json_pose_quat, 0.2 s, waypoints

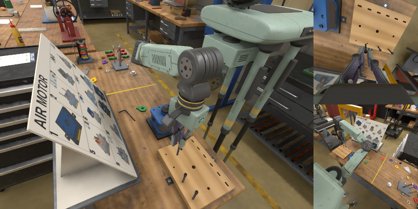R 588 279 136, 0 0 -100, -25 97 0, 8. Base. Camera 812 504 524, -39 -66 -64, -89 46 7
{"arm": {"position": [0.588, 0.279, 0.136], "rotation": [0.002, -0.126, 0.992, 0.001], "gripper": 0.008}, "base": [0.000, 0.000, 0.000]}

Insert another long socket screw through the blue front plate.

{"arm": {"position": [0.567, 0.259, 0.154], "rotation": [0.001, -0.334, 0.943, 0.001], "gripper": 0.005}}
